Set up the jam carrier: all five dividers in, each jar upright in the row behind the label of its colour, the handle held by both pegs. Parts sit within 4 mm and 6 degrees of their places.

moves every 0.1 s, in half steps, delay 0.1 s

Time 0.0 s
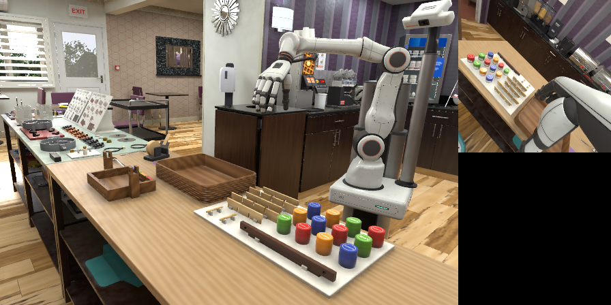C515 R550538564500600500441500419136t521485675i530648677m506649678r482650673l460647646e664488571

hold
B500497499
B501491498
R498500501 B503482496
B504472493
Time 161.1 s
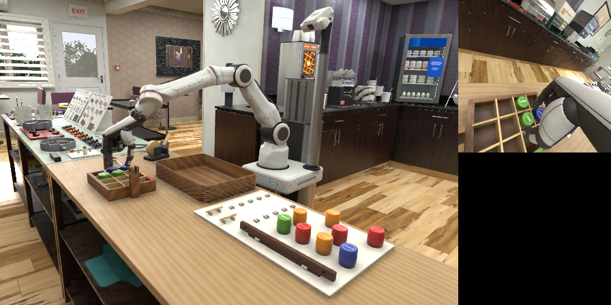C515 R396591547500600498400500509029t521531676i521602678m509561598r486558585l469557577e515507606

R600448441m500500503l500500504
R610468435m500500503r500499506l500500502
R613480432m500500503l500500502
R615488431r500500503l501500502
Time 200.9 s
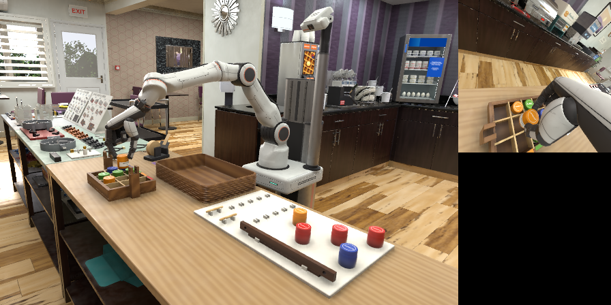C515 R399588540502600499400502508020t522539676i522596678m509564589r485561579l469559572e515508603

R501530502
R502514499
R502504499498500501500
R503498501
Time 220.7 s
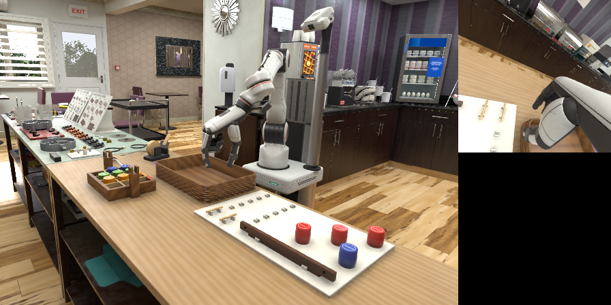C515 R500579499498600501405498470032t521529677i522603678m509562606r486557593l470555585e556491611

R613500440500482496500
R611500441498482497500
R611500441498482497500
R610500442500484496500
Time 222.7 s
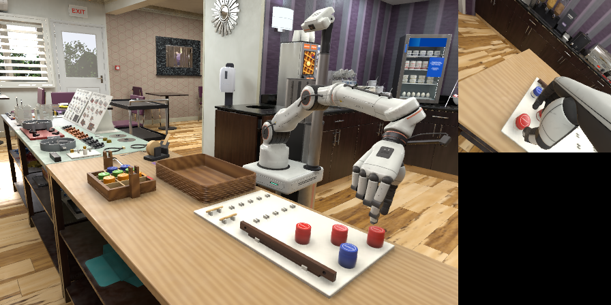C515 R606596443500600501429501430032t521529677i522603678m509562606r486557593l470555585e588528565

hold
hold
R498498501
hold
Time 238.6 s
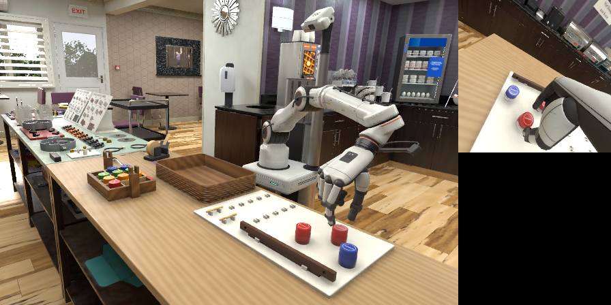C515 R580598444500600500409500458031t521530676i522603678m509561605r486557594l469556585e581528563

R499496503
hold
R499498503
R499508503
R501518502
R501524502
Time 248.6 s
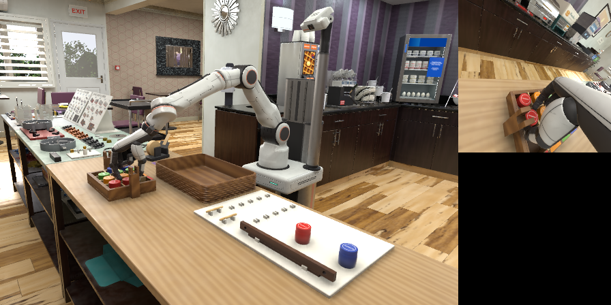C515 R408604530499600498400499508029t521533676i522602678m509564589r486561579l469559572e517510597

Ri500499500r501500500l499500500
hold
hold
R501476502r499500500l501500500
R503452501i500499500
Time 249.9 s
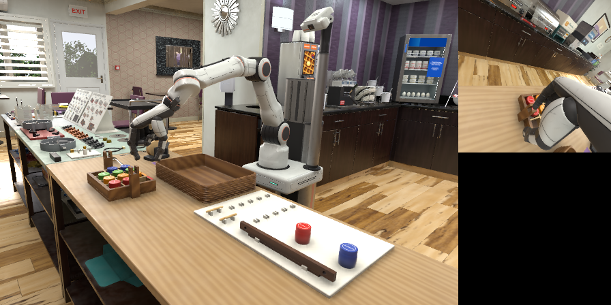C515 R435579514498600498400498504031t521530676i521603678m509562604r486558592l470554581e533500599

R617500435501492497500r500499502l500500502
R616502436501492497500l500501502
R614500437501492497500
R613500435501490497500
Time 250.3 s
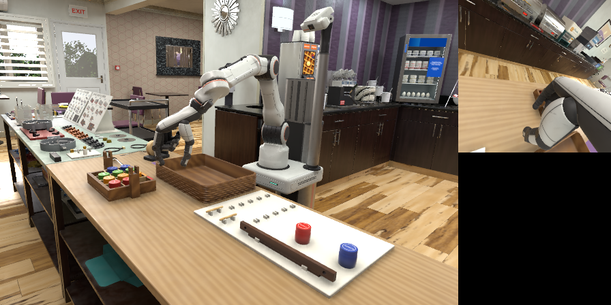C515 R461579499498600499400498498032t521530676i521603678m509562605r486557594l470555584e542499597

R613498435501490497500
R614500434501490497500
R614500437501492497500
R612500438501492497500
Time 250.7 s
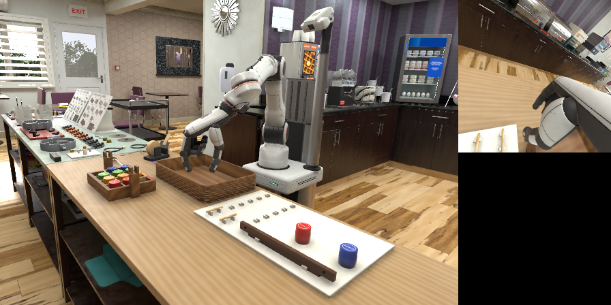C515 R485579485498600499400498491032t521530676i521603678m509562605r486557594l470555584e548500591

R613498435501490497500
R609498437501490497500
R614500437499490498500
R614500437499492498500
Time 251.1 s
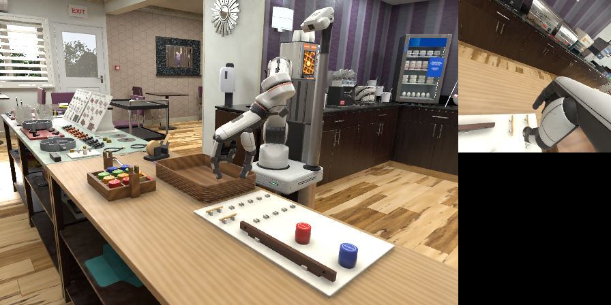C515 R510579471499600500401499485032t521530676i521603678m509562605r486557594l470555584e555505583

R610502439499492498500
R611508436501492497500
R609516437499492498500
R608524438498492497500
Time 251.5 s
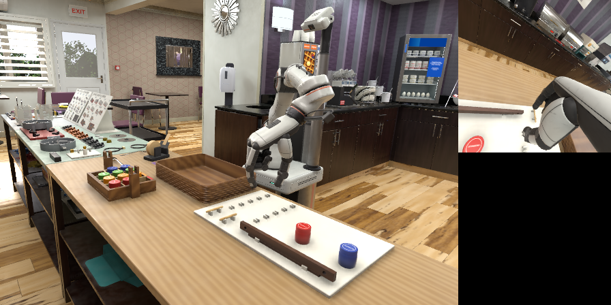C515 R535581456499600501402499479032t521530676i521603678m509562605r486557594l470555584e564514572

R594534447499494498500
R580546455499496498500
R558556469499496498500
R535556481
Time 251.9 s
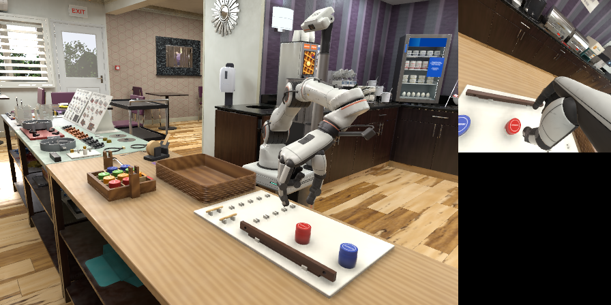C515 R553591446499600501403499476032t521530676i521603678m509562605r486557594l470555584e571527562

R514544492
R503528498499498498500
R499514503
hold
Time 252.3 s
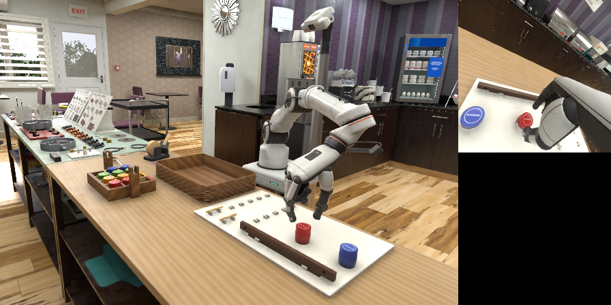C515 R555598445500600501403500475032t521530676i521603678m509562605r486557594l470555584e572529560

R499496503497500499500
hold
hold
hold
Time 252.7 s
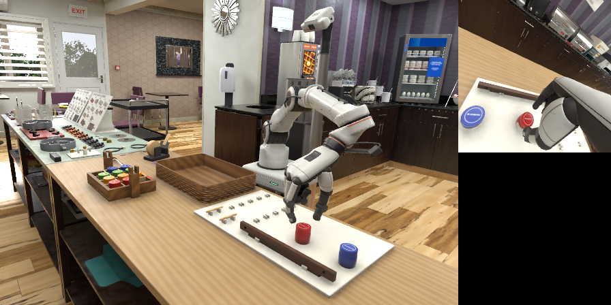C515 R555598445500600500403500475032t521530676i521603678m509562605r486557594l470555584e571528561

hold
hold
R499496503
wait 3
R500508504
R499520506
R498526504500498500500
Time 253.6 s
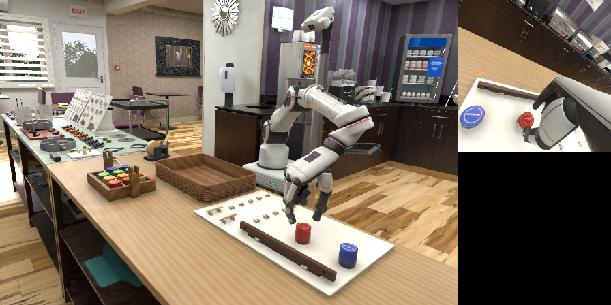C515 R555601445500600500403500475032t521530676i521603678m509562605r486557594l470555584e571528561

R499524503t500502500i500498500
R500518504t500503500i500497500r500500499
R500510504t500501500i500499500r499500500
R501502502t500503500i500497500r500500499
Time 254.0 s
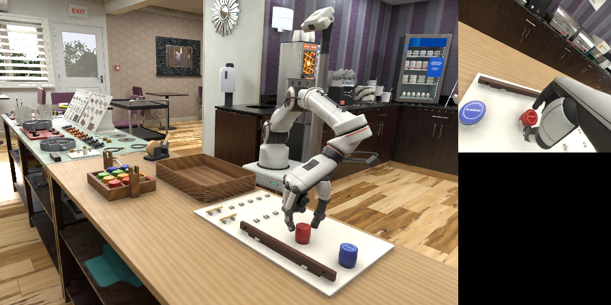C515 R555605445500600500403500474028t522532676i522601678m509562605r486557594l470555584e571528561

Rt500499500i499500500r500501500
hold
Rt500501500i500498500
Rt500504500i500495500
Ri500495500
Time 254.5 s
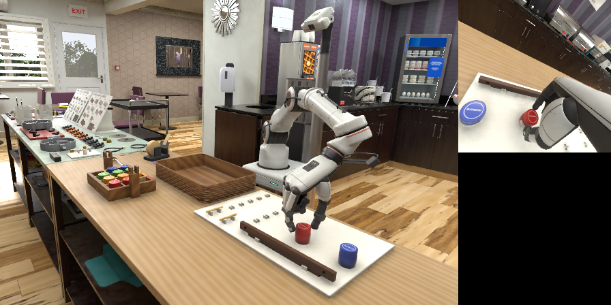C515 R555605445500600500403500474027t522532676i521600678m509562605r486557594l470555584e571529561

Rt500504500i500495500
Rt500503500i500496500
Rt500499500i500498500
Rt500504499i501493498m499500499r500500499l501500499
Rt500510498i501488497m500499495r500500496l501501496
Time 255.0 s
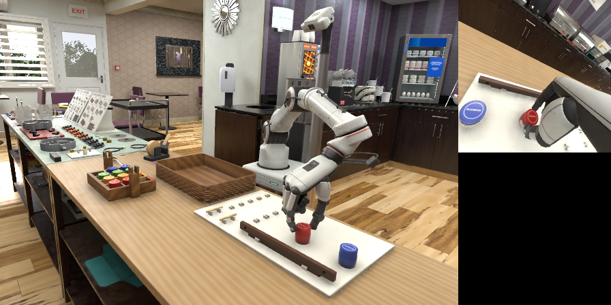C515 R555605445500600500403500474023t522535676i521596678m509562605r486558594l470555584e571529561

Rt501515497i502486496
R499492503m500500495r500500496l501501496
R499484503t502515497i502486497m500500495r500500496l501501497
R499468503r500500496l501501497
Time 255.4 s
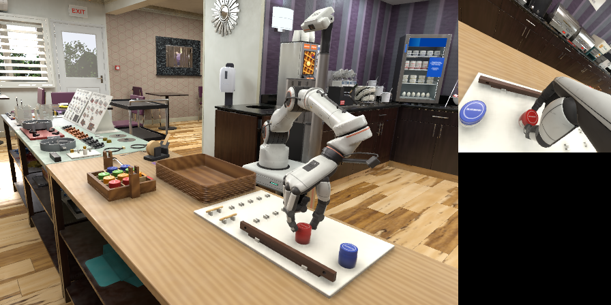C515 R555605445500600500403500474021t521536676i522594678m509562599r486557589l470556580e571528561

R499456503m500500496r500501496l500501497
R499446503m500500496r500501496l500501497
R499442503t501513497i501487497m500500496r499501496l500501497
R499450503i501488497m500501496r499501496l500501497
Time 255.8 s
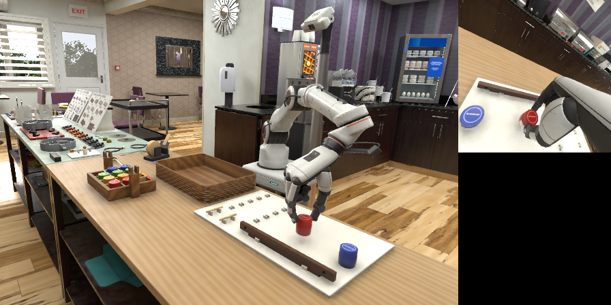C515 R555595445500600500403500474020t522536676i522594678m509562593r486558584l470558575e571527562

R502464503t501512497
R502482503i502489497m500502498r500502498l500501498
Rt501511498m500502498
Rt501512498r500502499
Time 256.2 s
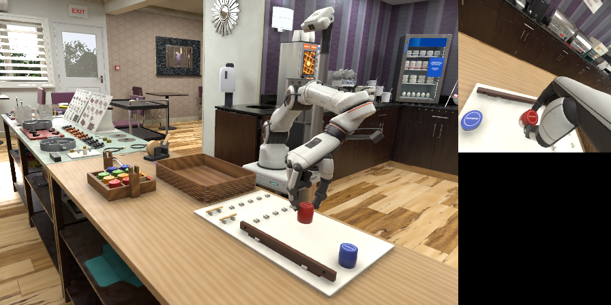C515 R555589445500600500403500474021t522536676i522594678m509563590r486560580l469559572e571527562

Rt501513497i501488497
R499494503t501515497i501487497
R496476505
R487456510500502500500t501514497
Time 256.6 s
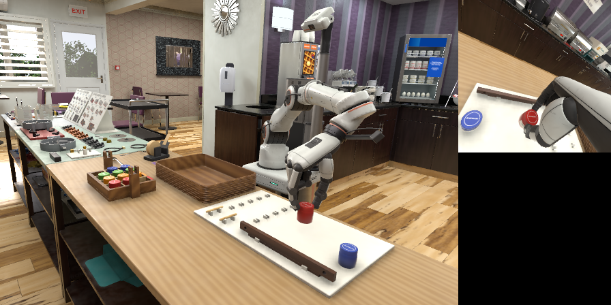C515 R555589445500600500403500474022t522537676i521594678m509564589r486561580l469559572e571527562

R461436529
R435432547500504500500t501512497i502488497
R412440563499506498500
R403460571500506500500t501511498i502489498
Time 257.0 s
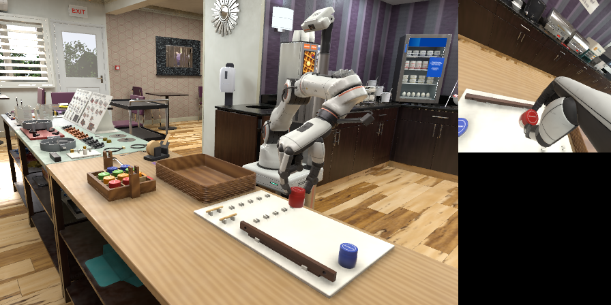C515 R544576452500600500403500476022t522537676i521595678m509564589r486561580l469559572e566516570

R395472577500508500500
R395482577500508500500t501512497i502488497
R393490578501508502500
R393494578501508502500t501511498i501489498
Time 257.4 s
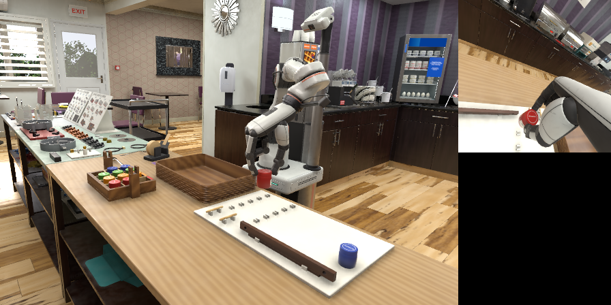C515 R521571468501600499402501481022t522537676i522595678m509564589r486561580l469559572e558503585

R395496577501510502500
R391496579501510502500t501513497i501488497
R393496578501510502500t501511498i502488497
R394496575501510502500t501509498i502490497
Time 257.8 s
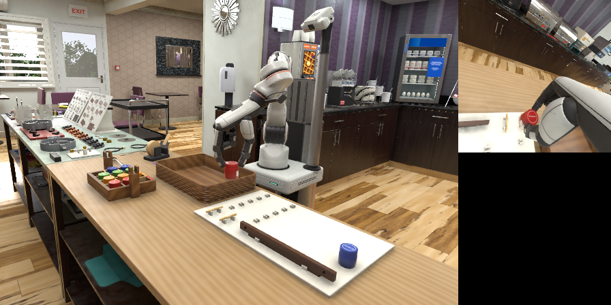C515 R498571484501600499401501488022t522537676i521595678m509564589r486561580l469559572e552497596

R392498576501510502500i502491498
R395498577501508502500t501509498
R395496577501508502500t501511498i501490498
R393496578501510502500i501489497
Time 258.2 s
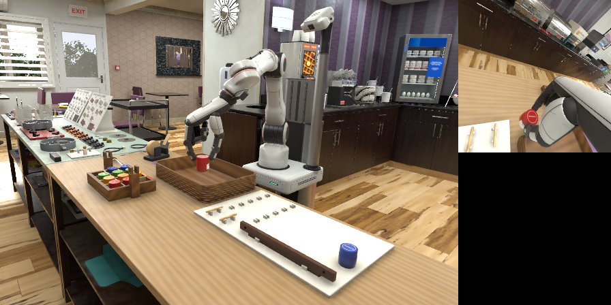C515 R474571500501600500400501494022t522536676i522595678m509564589r486561580l469559572e546495603

R394496575502510503500
R395498574502508503500
R392502576499508503500
R394508575499508503500t501512497
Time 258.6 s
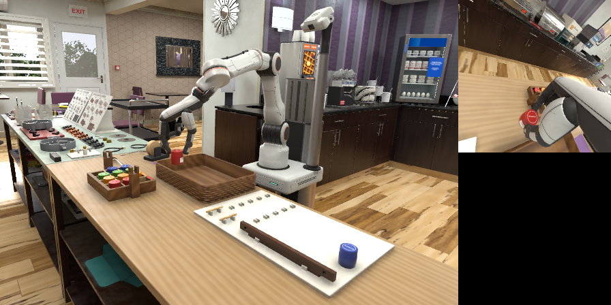C515 R451571516501600500400501501022t522536677i521594678m509564589r486561580l469559572e541495606

R395516577501508502500t501513497
R399524572501508502500i501488497
R409536566499506503500i502487497
R425550553499506503500t501513497
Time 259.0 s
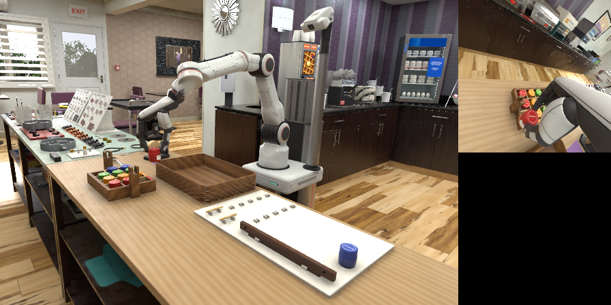C515 R428576532501600500400501506022t522537676i521595678m509564589r486561580l469559572e532497607

R451560535500504504500
R476560517
R493548507
R499532503
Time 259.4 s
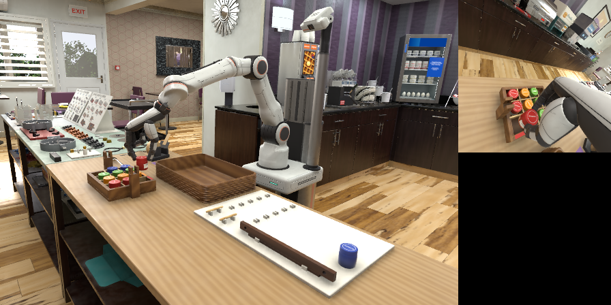C515 R418589539501600500400501508021t522537676i522595678m509564589r486561580l469559572e527500606

R502514499
hold
hold
hold
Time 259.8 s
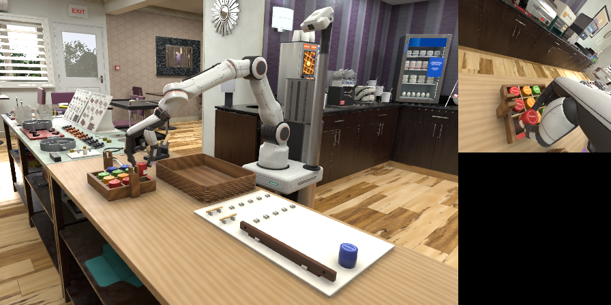C515 R418592539500600500400500508021t522537676i522595678m509564589r486561580l469559572e527500606

hold
hold
hold
R503498501
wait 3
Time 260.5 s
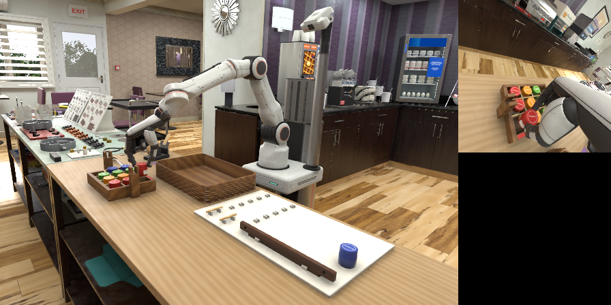C515 R418592538500600500400500508021t522537676i522595678m509564589r486561580l469559572e527500606

R501508502
R499520503
R499534503
R501538502
R503536501
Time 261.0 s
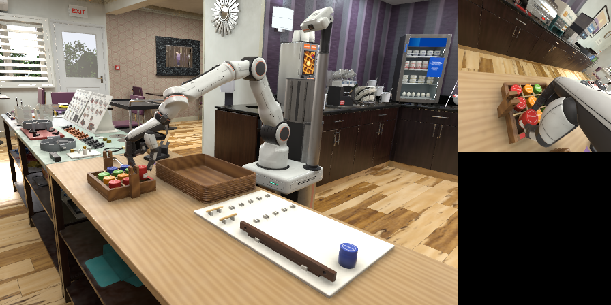C515 R418598539500600500400500508021t522537676i522595678m509564589r486561580l469559572e526501605

R501530502
R501522502
R501512502t501510498i501490498
R501502502t500503499i500497499
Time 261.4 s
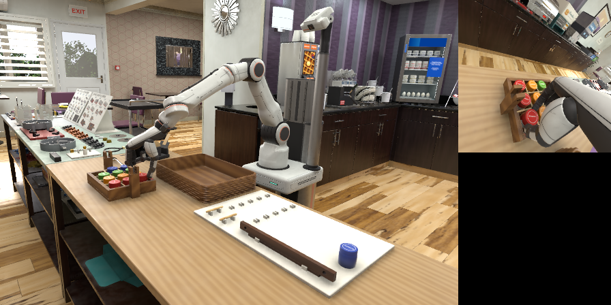C515 R418604539500600500400500508021t522537676i522595678m509564589r486561580l469559572e525502604

R501500502t500499500i500501500
R501500502500502500500t500499500i500501500
Rt500498500i500502500
Rt500497500i500502500
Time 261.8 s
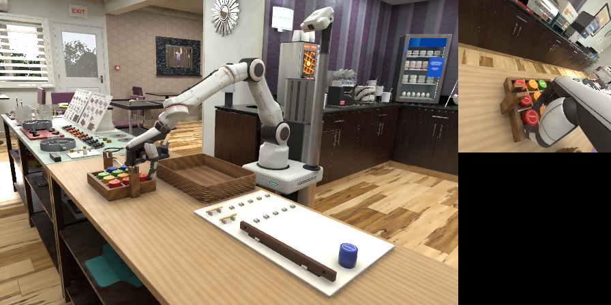C515 R418604539500600500400500509024t521536676i521596678m509564589r486561580l469559572e524502603

Rt500496500i500504500
Rt500495500i500505500
hold
Ri501506500
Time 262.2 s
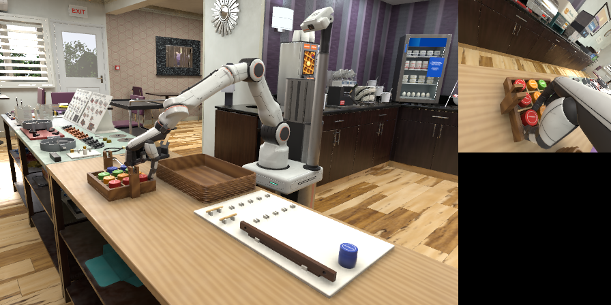C515 R418604539500600500400500509028t521532676i521597677m509564589r486561580l469559572e524502603

Rt501498500i501506501
R500498500
R501498502t501501500i500503501r501500500l499500500
Rt500502500
